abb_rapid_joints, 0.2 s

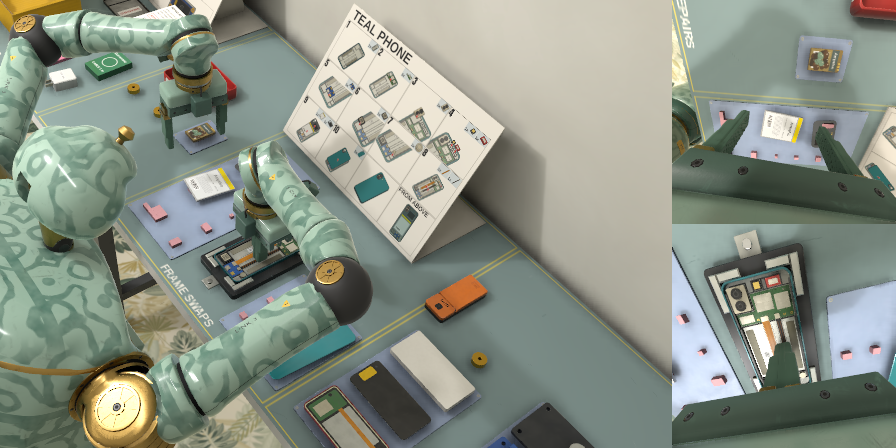R joints 132 13 -102 97 -100 97 -129, 518 -5 28, 0 0 -100, 0 -100 0, 0. L joints 131 50 -91 103 -118 126 -89, 545 250 103, 0 -1 -100, 99 -15 0, 91. Torso joints 116. Base. Camera -48 -757 1145, 48 48 -74, 78 -62 10
T_ROB_R: MoveAbsJ [131.8,12.8,-102.1,96.7,-99.9,96.7,-128.8], vmax, fine, tool0;
T_ROB_R: g_MoveTo 0.0;
T_ROB_L: MoveAbsJ [131.4,50.4,-90.5,103.0,-118.1,126.2,-89.2], vmax, fine, tool0;
T_ROB_L: g_MoveTo 91.4;
Set_torso [116.0];
Set_base [0.0,0.0,0.0];

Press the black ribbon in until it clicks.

T_ROB_R: MoveAbsJ [130.8,12.7,-102.6,96.7,-100.5,95.8,-128.4], vmax, fine, tool0;
T_ROB_R: g_MoveTo 0.4;
T_ROB_L: MoveAbsJ [131.4,50.3,-90.6,102.8,-118.2,126.2,-89.3], vmax, fine, tool0;
Set_base [0.1,-0.1,0.0];
